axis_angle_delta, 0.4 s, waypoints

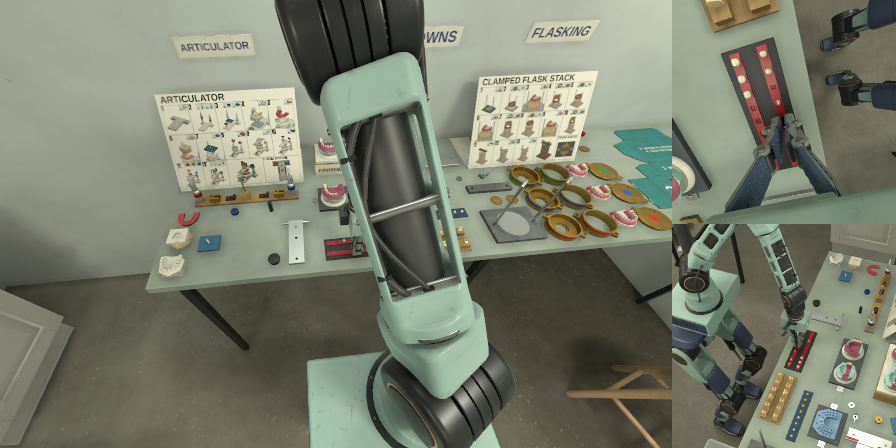R 405 24 28, 1 1 -100, -100 0 -1, 5. Base. Camera -5 127 674, 61 -7 -79, -11 -99 0

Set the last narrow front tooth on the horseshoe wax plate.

position: 0.2 0.0 1.4; rotation: 0.00 0.02 1.00 0.8; gripper: 0.6
base: 0.0 0.0 0.0
